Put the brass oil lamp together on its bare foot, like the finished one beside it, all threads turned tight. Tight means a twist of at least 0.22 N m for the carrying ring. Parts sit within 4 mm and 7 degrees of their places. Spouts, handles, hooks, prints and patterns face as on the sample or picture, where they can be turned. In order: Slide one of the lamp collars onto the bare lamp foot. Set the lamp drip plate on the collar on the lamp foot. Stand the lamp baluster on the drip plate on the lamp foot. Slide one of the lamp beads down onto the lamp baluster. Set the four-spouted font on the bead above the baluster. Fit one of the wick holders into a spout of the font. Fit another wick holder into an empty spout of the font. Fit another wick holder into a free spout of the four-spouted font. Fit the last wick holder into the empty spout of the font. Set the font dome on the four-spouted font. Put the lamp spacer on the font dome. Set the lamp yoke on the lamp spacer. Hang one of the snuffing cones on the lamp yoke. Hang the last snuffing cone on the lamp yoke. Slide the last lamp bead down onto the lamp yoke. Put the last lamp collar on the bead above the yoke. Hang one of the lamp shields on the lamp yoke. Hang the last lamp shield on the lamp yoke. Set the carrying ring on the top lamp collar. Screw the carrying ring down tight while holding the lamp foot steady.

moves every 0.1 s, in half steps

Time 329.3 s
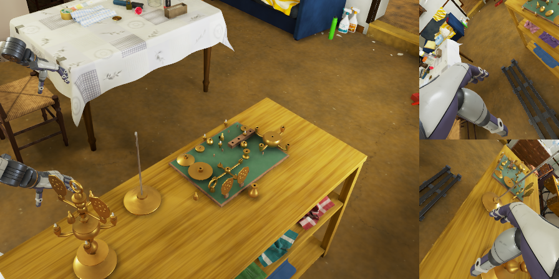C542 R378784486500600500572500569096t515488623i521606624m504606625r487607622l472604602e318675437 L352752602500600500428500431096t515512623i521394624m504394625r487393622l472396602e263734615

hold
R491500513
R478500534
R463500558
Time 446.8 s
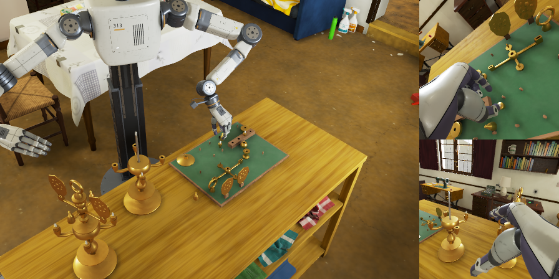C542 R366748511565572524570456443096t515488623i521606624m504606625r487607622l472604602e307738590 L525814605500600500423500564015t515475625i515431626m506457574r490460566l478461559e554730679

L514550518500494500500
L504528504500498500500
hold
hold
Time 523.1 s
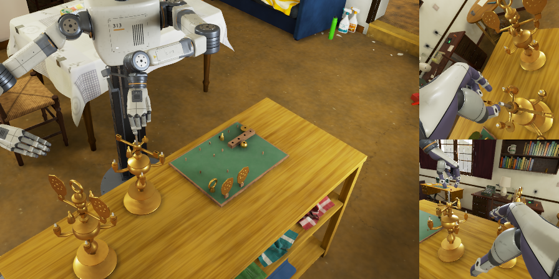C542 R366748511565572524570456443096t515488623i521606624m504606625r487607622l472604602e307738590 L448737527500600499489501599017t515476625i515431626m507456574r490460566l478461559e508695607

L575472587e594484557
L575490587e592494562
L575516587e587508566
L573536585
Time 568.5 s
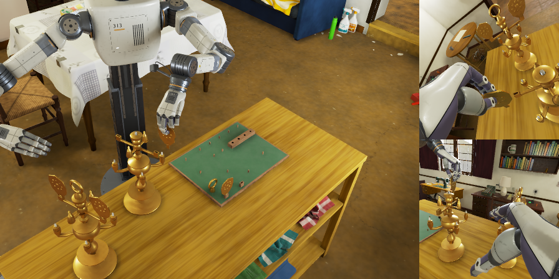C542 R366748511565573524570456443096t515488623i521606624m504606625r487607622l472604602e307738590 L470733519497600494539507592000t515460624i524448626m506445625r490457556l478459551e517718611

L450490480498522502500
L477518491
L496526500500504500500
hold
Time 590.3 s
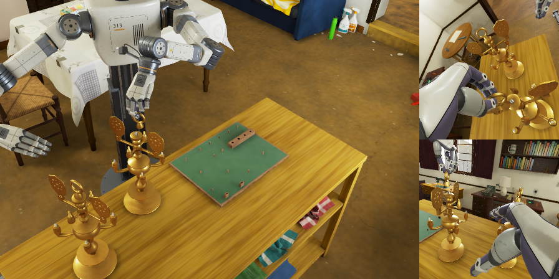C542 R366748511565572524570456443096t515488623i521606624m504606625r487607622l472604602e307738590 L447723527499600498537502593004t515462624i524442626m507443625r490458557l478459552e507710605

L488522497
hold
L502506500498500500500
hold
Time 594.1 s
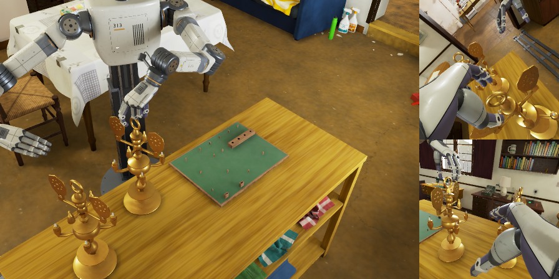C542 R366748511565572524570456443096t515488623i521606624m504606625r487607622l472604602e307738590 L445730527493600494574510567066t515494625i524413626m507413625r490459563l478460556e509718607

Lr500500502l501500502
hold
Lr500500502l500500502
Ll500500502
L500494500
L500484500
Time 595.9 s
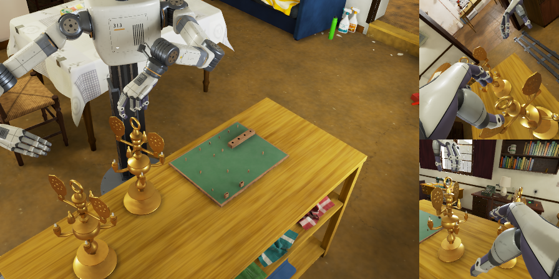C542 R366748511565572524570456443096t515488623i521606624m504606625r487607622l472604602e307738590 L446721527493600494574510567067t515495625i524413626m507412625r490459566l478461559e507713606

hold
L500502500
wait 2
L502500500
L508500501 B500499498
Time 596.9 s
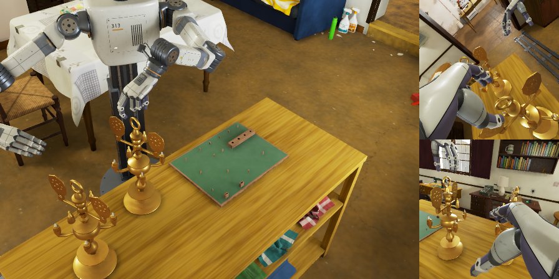C542 R361748511565572522568456442096t515488623i521606624m504606625r487607622l472604602e305738592 L445721527493599493574510567067t515495625i524413626m507412625r490459566l478461559e508714605

L541502513500494500500 B502495485
L544500517500494500500e538504520 B502494483
L548498519500494500500e544498523 B503494481
L552500522500492498500e544504525 B503493479
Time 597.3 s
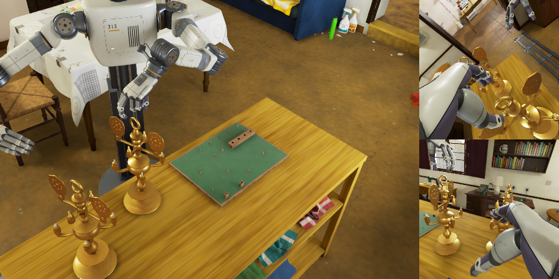C542 R352748512566572519566456439096t515488623i521606624m504606625r487607622l472604602e299738595 L445722527492599493574510567067t515495625i524413626m507412625r490459566l478461559e511715602

L556500522502490500500e542508525 B503493478
L558500524502490500500 B504493477
L559500527500492500500 B504493476
L564500525500490500500 B504492475
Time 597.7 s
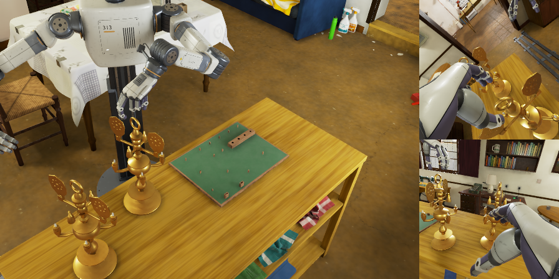C542 R338748514567572515561456434096t515488623i521606624m504606625r487607622l472604602e291738600 L445722527493600493574510566067t515495625i524413626m507412625r490459566l478461559e512717599

L563500527500490500500 B504492475
L561500527500490500500 B505492475
L561502527500490500500 B505492475
L562500525502490500500 B505492476
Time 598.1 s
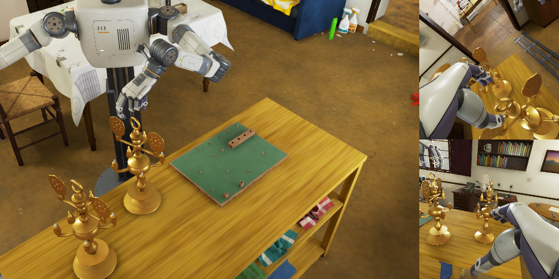C542 R324748517568572510556456430096t515488623i521606624m504606625r487607622l472604602e284738606 L444722527492599493574510567067t515495625i524413626m507412625r490459566l478461559e514719596

L558500524502492500500 B504493477
L554500524500492500500 B504494478
L550500524500492498500 B504494479
L548500521500492498500 B504495481
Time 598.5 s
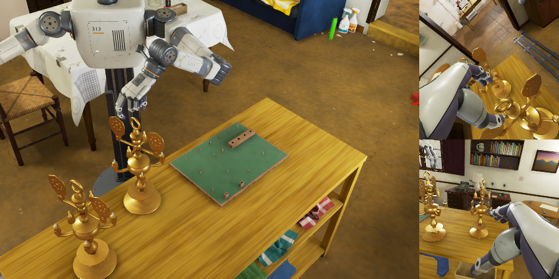C542 R312748521569572505552456427096t515488623i521606624m504606625r487607622l472604602e277738612 L444722527493600493574510566067t515495625i524413626m507412625r490459566l478461559e515721593

L542500519500494500500 B504495483
L537500514500496500500 B504496485
L531500513500496500500e526498523 B503496488
L525500511500496500500e518494516 B502497490
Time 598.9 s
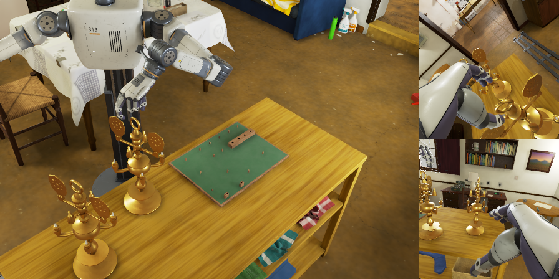C542 R305748523569572503549456424096t515488623i521606624m504606625r487607622l472604602e273738616 L444722526493600493575510566067t515495625i524413626m507412625r490459566l478461559e515721591

L517500510e518496516 B502498493
L511498507500498500500e507500507 B501499495
L508500501e506500505
hold
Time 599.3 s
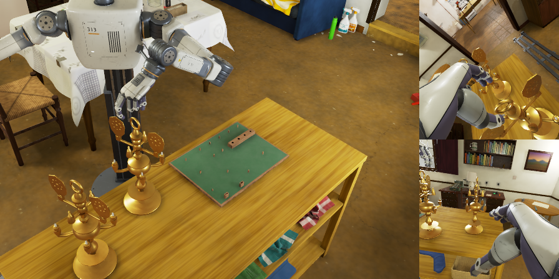C542 R302748524569572502548456424096t515488623i521606624m504606625r487607622l472604602e272738618 L444722527493600493575510566067t515495625i524413626m507412625r490459566l478461559e516721591

hold
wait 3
Ri499500500m500495500r500499500
Ri497500500m500471496r500482501l500495503
Ri496500500m501447477r501452490l503467506
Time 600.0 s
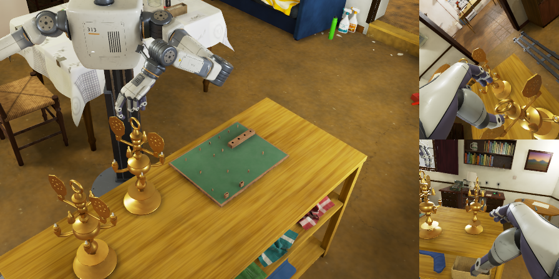C542 R303748524569572502548456424096t515488623i520606624m504595625r487601622l472603603e272738618 L444722527493600493575510566067t515495625i524413626m507412625r490459566l478461559e516720591

Ri495500500m502449460r502439461l507440489
Rm502471457r502459450l507444459
Rm501491473r501485463l502473455
Rm500499490r501498482l501496474
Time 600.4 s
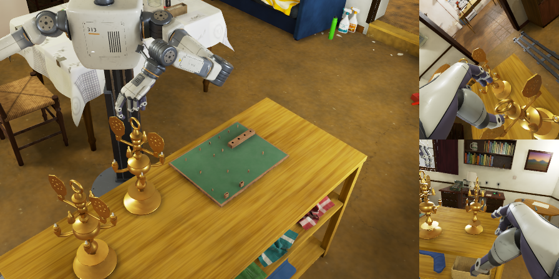C542 R303748524569572502548456424072t515488623i515605624m506544578r490541574l479537570e272738618 L444722527493600493575510566067t515495625i524413626m507412625r490459566l478461559e516720591

Rm500499497
Rr500500496l501500498
Rr500500498
Rl500500498
Rl500500498
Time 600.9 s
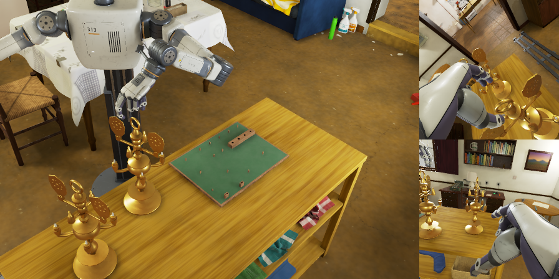C542 R303748524569572502548456424072t515488623i515605624m506543575r490540566l479538561e272738618 L444722527493600493575510566067t515495625i524413626m507412625r490459566l478461559e516720591

hold
hold
Rl500501499
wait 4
R520514500502502500500 L488500485502488498500
R544528499506502499500 L475500467507474495500
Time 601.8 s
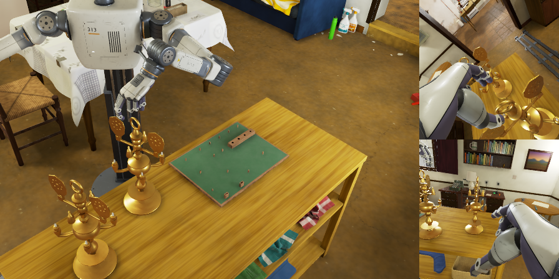C542 R304749524569573502548457424072t515488623i515605624m506543575r490540566l478539560e272738618 L443722526493600494573509568067t515495625i524413626m507412625r490459566l478461559e515720591

R569546498508504499500 L467500454509464493500
R583554495510506499500 L465504452509464493500
R593560496512506499500 L468514458507468495500
R599560497512506499500e514528502 L477524467505474494500
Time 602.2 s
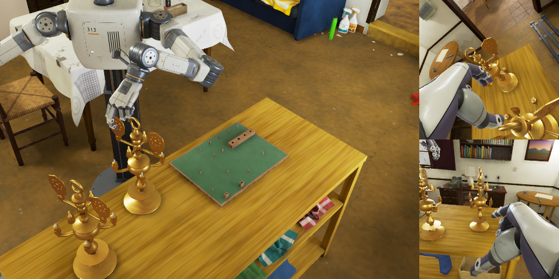C542 R319759523569572505545462419071t515488623i515605624m506543575r490540566l478539560e274744620 L437723517499600499555502583067t515495625i524413626m507412625r490459566l478461559e506716583

R599562497512506499500e514526498 L490536483
R601562497512508499500 L497540494500494500500
R599560497512508499500 L500544500
R599560497510506499500 L500538502500500500500
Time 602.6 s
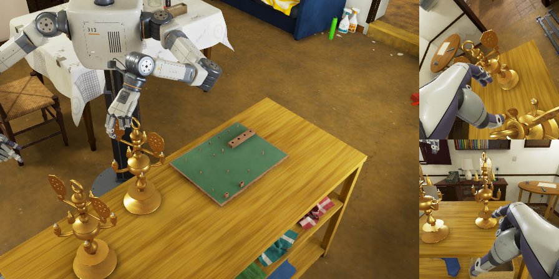C542 R342773523570571508541470414071t515488623i515605624m506543575r490540566l478539560e278749618 L435731515500600500549500587067t515495625i524413626m507412625r490459566l478461559e505719582

R597560497510506499500 L496524516
R597562497510506499500 L493510529
R597562497512508499500 L500502536
R599562499512506499500e539528474 L512500536
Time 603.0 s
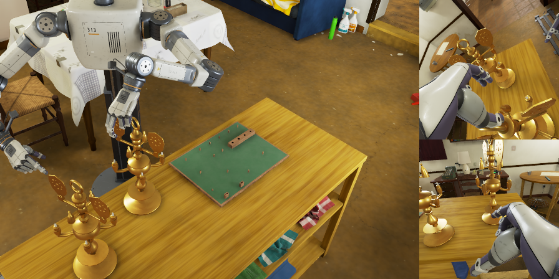C542 R361785522571569511537477410071t515488623i515605624m506543575r490540566l478539560e285757614 L435733520500600500550500587066t516493625i524413626m507412625r490459566l478461559e507722584

R599560499512506499500e541526472 L527500527t499501500
R599560497512506499500e545528471 L536500516
R599564497512508499500 L540500502
R597562495510508499500 L538500488t498502499
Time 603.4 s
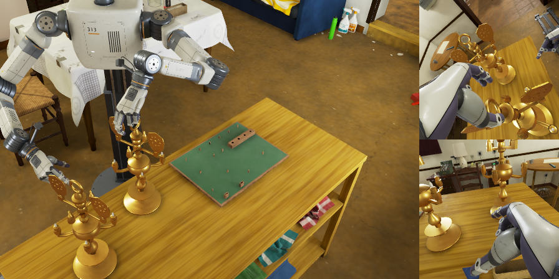C542 R381797522572568514533484407071t515488623i515605624m506543575r490540566l478539560e294763608 L441733523500600500550500587066t516493625i524413626m507412625r490459566l478461559e512722588

R597562497510506499500 L529500473t498502499
R597562497512506499500 L518500466
R597562495512506499500 L502500462t497501500
R597562495512508499500 L488500462
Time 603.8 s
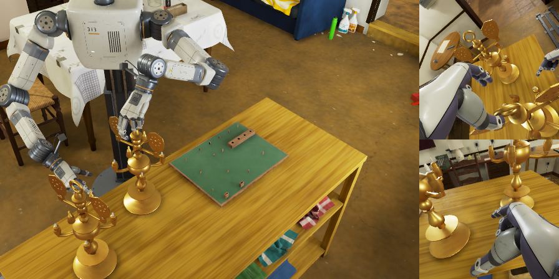C542 R400810521573566516529492405071t515488623i515605624m506543575r490540566l478539560e308769603 L444734516500600500550500587070t515498624i524413626m507412625r490459566l478461559e511722588

R597562497512508501500 L475500471t497498500
R597562499512506501500 L466500482t498496500
R599560501508506499500 L460502498t500495500
R600556507506504499500 L463502510
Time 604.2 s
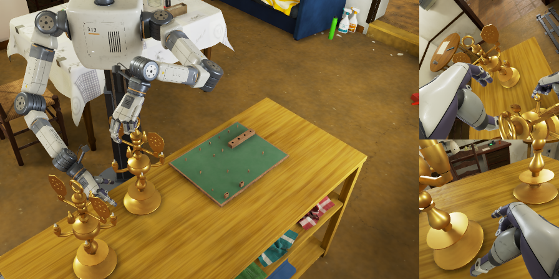C542 R420822521574564518525498403071t515488623i515605624m506543575r490540566l478539560e325774599 L438734513500600500550500587067t511495624i524413626m507412625r490459566l478461559e506721584

R597550515504504500500e582512489 L469500525t504496501
R591544518 L480500536
R566538517 L495502542t505501501
R543534513 L512502540t504502500e526502519
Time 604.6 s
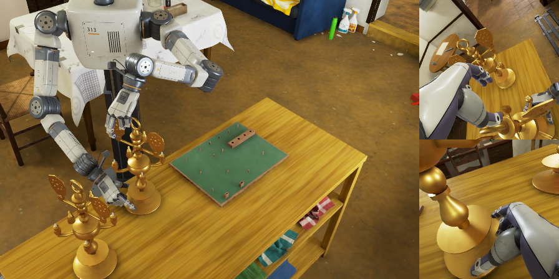C542 R436830525575564518524500403071t515488623i515605624m506543575r490540566l478539560e340776597 L435734520500600500550500587063t515490625i524413626m507412625r490459566l478461559e506722584

R520528504 L525500531t503504500e534496524
R508522501 L532500518e532498524
L538500504t499504500
L539502490t498504499
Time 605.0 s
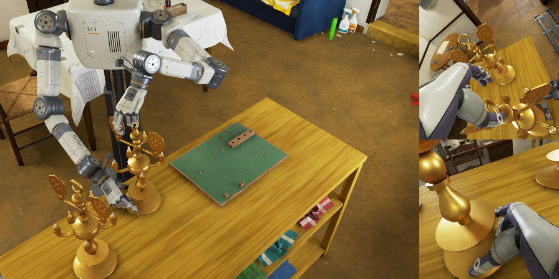C542 R438833525575564518524500403073t517487623i516606624m506543575r490540566l478539560e344777597 L441734523500600500550500587066t518493625i524413626m507412625r490459566l478461559e512722588

L533502475t497504499
Rt498502500 L522502466t496503499
L511500475t496501500
Rt497503501 Lt496499500
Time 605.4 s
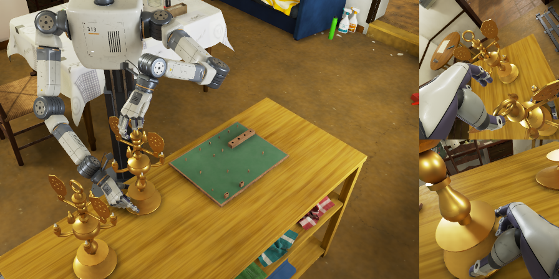C542 R438833525575564518524500403073t517486622i516606624m506543575r490540566l478539560e344777597 L445734518500600500550500587070t516498624i524413626m507412625r490459566l478461559e513722588

Lt497498500
Lt497497500
Rt496503501 Lt497497500
Rt496504501 Lt498496501
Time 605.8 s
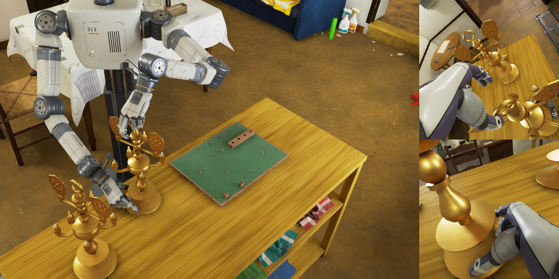C542 R438833525575564518524500403073t516487623i516606623m506543575r490540566l478539560e344777597 L445734519500600500550500587069t514497624i524413626m507412625r490459566l478461559e513722588

Ri498499500 L500502496
L501502494t499496500
Rt496504501 Lt500496500
Rt496504501i499497500
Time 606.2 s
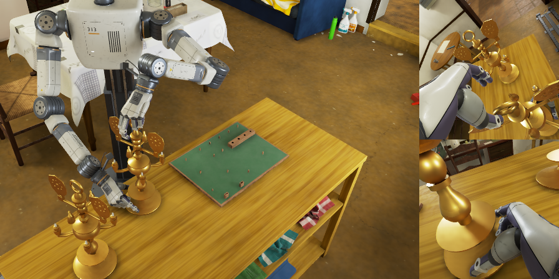C542 R438833525575564518524500403073t516487623i515606623m506543575r490540566l478539560e344777597 L445734518500600500550500587067t514495624i524413626m507412625r490459566l478461559e512722588

Ri499496501 Lt500497500
Rt496504501i499496501
Ri499494502 Lt501497500
Rt495505501i499493502
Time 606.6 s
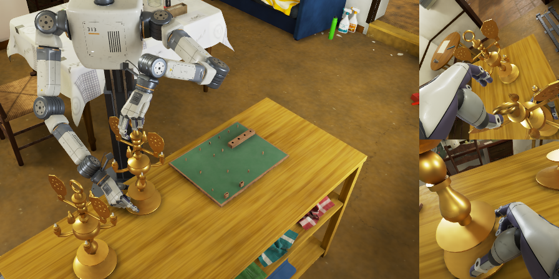C542 R438833525575564518524500403072t516487623i515605624m506543575r490540566l478539560e344777597 L445734518500600500550500587066t514494624i524413626m507412625r490459566l478461559e512722588

Ri499491502 L499502492
Ri499491502 L494502477
Ri499490502 L485502468
Rt496506502i499490503 L473502469
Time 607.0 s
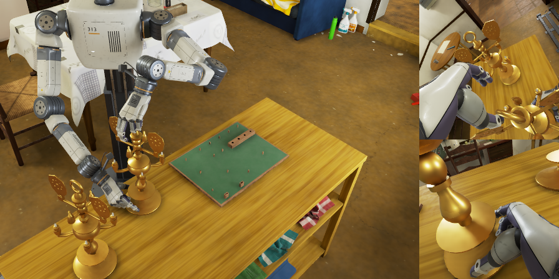C542 R438833525575564518523499403071t515486622i515602624m506543575r490540566l478539560e344777597 L443734514500600500550500587067t515494624i524413626m507412625r490459566l478461559e510721586

Ri499489503 L466502480
R498510502t496507502 L462502496
L467500510t502498500
Rt496507502 L471500525
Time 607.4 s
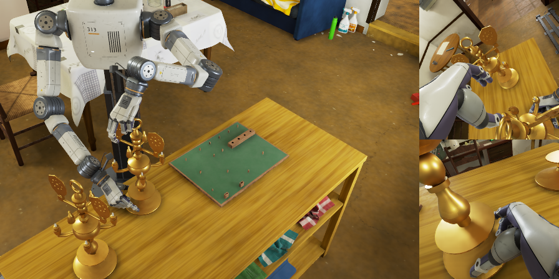C542 R438833524575564517523499403070t515486623i516600625m506543575r490540566l478539560e344777597 L436734514500600500550500587064t513491624i524413626m507412625r490459566l478461559e506721583

L484502532t503501500
Rt495508502 L498502536t503502501
Ri498492501 L514502534t503503501
Rt495508502 L527502527t502504500
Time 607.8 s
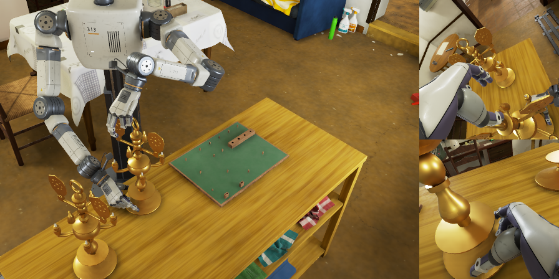C542 R438833524575564517523499403070t515487623i516600625m506543575r490540566l478539560e344777597 L436734521500600500550500587063t517491625i524413626m507412625r490459566l478461559e508722585

Rt495508502i498493501 L536502516t500505500
L540502500
Ri498492502 L538502486t497504499
L531502473
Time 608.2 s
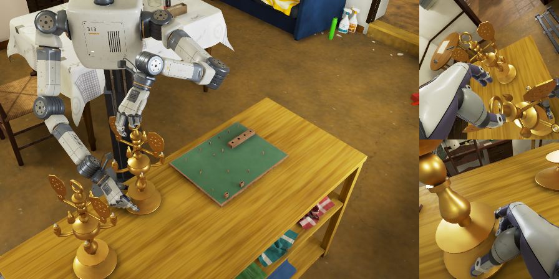C542 R438832524575564517523499403069t515488623i515600625m506543575r490540566l478539560e344777597 L443734521500600500550500587068t518495625i524413626m507412625r490459566l478461559e512723589

Ri499491502 L520502464t496502499
Rt496508502 L505502458
Ri499492501 L490502461t496499500
L477500467t496497500
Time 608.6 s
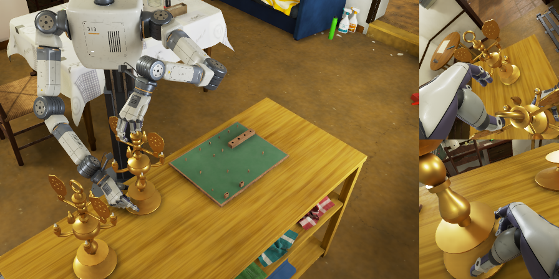C542 R438832524575564517523499403069t515487623i516600625m506543575r490540566l478539560e344777597 L443734515500600500550500587072t515499624i524413626m507412625r490459566l478461559e510722586

Ri498493501 L468500478t497496500
L463502492t499495500
L465504506t502495501
Ri498492502 L470502521t503495501
